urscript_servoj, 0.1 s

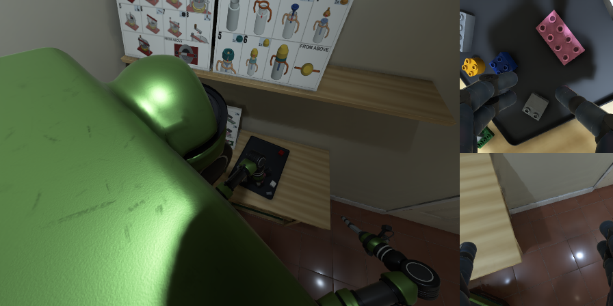R joints 12 6 98 49 -96 45, 597 -201 1054, 62 19 -76, 43 -90 13, 126, tips 0 -75 146, 12 74 147, -12 74 147. L joints 14 -15 107 22 -96 61, 385 286 928, 20 28 -94, -21 -92 -32, 40, tips 0 29 145, 12 -28 147, -12 -28 147. Torso joints 815. Base. Head 58 59. Camera 68 57 1805, 27 44 -86, 85 -53 0
servoj([0.2070, 0.1000, 1.7142, 0.8495, -1.6841, 0.7772]) # right
rq_move(0) # right
set_thumb([0.000, -0.075, 0.146]) # right
set_index([0.012, 0.074, 0.147]) # right
set_middle([-0.012, 0.074, 0.147]) # right
servoj([0.2464, -0.2615, 1.8707, 0.3866, -1.6836, 1.0644]) # left
rq_move(174) # left
set_thumb([0.000, 0.029, 0.145]) # left
set_index([0.012, -0.028, 0.147]) # left
set_middle([-0.012, -0.028, 0.147]) # left
set_torso([0.815])
set_base([0.000, 0.000, 0.0000])
set_head([1.0168, 1.0335])

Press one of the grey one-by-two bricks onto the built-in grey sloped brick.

servoj([0.1095, -0.2499, 1.8418, 0.5208, -1.4076, 1.6707]) # left
rq_move(173) # left
set_index([0.012, -0.027, 0.146]) # left
set_base([0.000, 0.000, -0.0002])
